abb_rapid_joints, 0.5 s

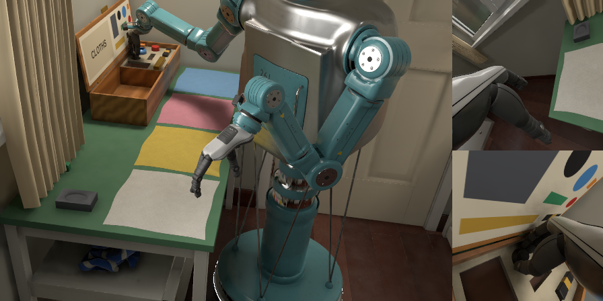R joints -14 40 75 77 12 -76 39, 100 -822 817, 3 -3 -100, -24 -97 3, 29, tips 15 23 125, 21 68 126, 4 66 126. L joints 19 -8 -22 135 -18 -110 10, 431 116 879, 0 0 -100, -100 0 0, 96, tips 15 12 123, 21 -106 124, 4 -106 125. Torso joints 249. Base. Camera 1007 787 1493, -57 -64 -52, -77 63 7
T_ROB_R: MoveAbsJ [-13.8,40.3,74.9,76.8,12.2,-75.7,39.4], vmax, fine, tool0;
T_ROB_R: g_MoveTo 29.2;
T_ROB_R: Set_thumb [14.6,22.7,124.8];
T_ROB_R: Set_index [21.4,67.5,125.7];
T_ROB_R: Set_middle [3.5,66.4,125.7];
T_ROB_L: MoveAbsJ [19.5,-8.2,-22.0,134.9,-18.1,-110.3,9.9], vmax, fine, tool0;
T_ROB_L: g_MoveTo 96.0;
T_ROB_L: Set_thumb [15.2,12.0,123.1];
T_ROB_L: Set_index [21.2,-105.6,124.2];
T_ROB_L: Set_middle [4.1,-106.2,125.3];
Set_torso [249.0];
Set_base [0.0,0.0,0.0];

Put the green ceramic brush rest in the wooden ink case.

T_ROB_R: MoveAbsJ [-14.2,40.8,75.7,78.2,12.5,-77.6,39.1], vmax, fine, tool0;
T_ROB_R: g_MoveTo 26.1;
T_ROB_R: Set_thumb [14.7,26.3,124.8];
T_ROB_R: Set_index [21.4,67.7,125.6];
T_ROB_R: Set_middle [3.6,67.3,125.7];
Set_base [0.1,0.0,0.0];
